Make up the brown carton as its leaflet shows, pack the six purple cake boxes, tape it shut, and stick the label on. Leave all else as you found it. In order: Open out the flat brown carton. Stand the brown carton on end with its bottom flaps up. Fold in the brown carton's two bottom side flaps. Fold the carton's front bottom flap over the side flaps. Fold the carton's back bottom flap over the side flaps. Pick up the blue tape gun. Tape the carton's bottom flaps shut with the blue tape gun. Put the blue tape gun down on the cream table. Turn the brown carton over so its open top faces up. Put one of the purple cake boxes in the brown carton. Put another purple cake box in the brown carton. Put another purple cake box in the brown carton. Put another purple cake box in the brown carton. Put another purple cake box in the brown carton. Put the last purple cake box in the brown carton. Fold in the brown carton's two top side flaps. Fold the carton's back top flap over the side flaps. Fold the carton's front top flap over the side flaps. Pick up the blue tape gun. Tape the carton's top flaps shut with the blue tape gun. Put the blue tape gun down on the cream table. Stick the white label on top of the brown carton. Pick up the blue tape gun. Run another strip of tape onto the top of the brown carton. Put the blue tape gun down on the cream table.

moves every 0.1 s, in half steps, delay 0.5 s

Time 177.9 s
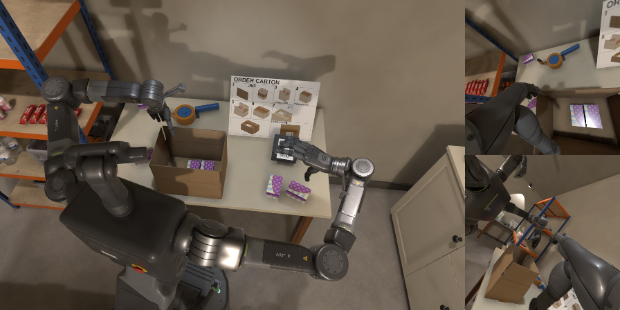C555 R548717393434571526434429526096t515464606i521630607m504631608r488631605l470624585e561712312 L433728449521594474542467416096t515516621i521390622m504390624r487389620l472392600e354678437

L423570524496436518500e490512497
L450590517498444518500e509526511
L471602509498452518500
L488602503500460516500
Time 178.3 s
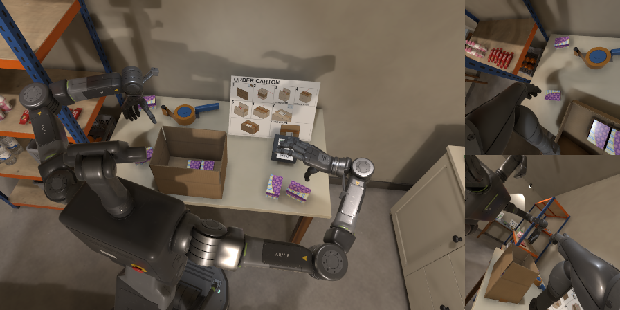C555 R548717393434571526434429526096t515464606i521630607m504631608r488631605l470624585e561712312 L408729458529593476576463447096t515516621i521390622m504390624r487389620l472392600e339679432

L496602500500464516500
L500602498501466514500
L500602498501466514500
L498604498501464514500
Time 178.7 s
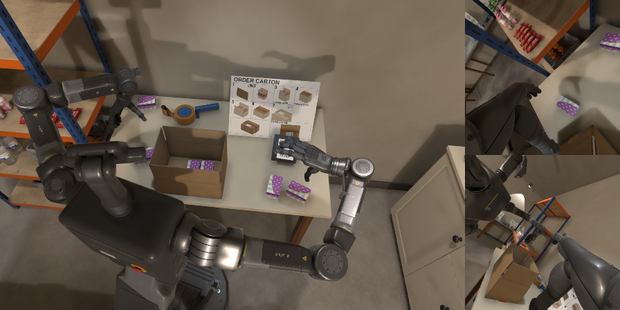C555 R547717393434571526434429526096t515464606i521630607m504631608r488631605l470624585e561713312 L391745465525596487596473493096t515516621i521390622m504390624r487389620l472392600e337683431

L500578498501474510500e539536516
L498538498502488504500
L498508498
hold
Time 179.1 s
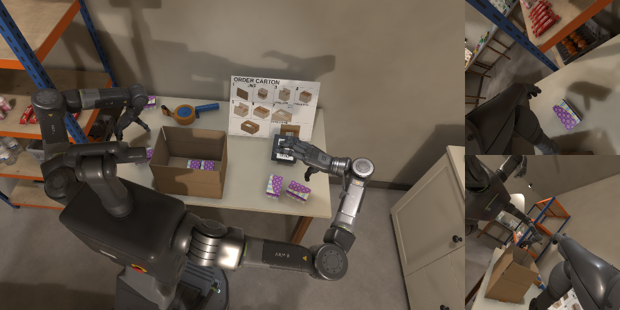C555 R548717393434571526434429526096t515464606i521630607m504631608r488631605l470624585e561712312 L391767465517598492597484519096t515516621i521390622m504390624r487389620l472392600e346692436

L498498498500500500500
L498516500498502500500t500504498i500496498m500496497r500496497l500496497
L500548500492506497500
L500568498490508497500t500503498i500497498
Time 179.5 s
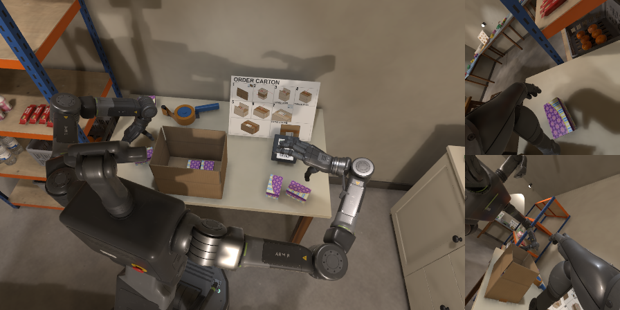C555 R548717394434571526434429526096t515464606i521630607m504631608r488631605l470624585e561713312 L390781465512599495594491534096t515516621i521390622m504390624r487389620l472392600e350697438

L500566498
L498556500
L498552498
L496538498
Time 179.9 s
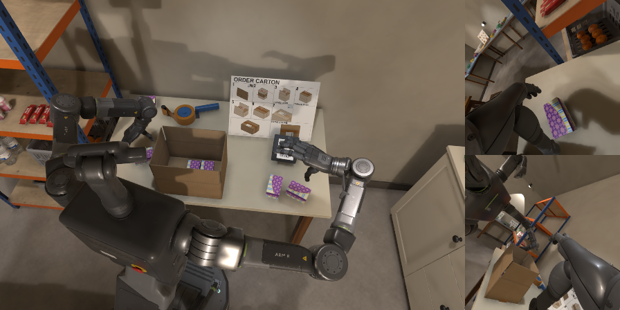C555 R548717393434571526434429526096t515464606i521630607m504631608r488631605l470624585e561713312 L390782465512599494594491533096t515517620i521389622m504389623r487388619l472391599e351698439

L498518498
hold
hold
hold
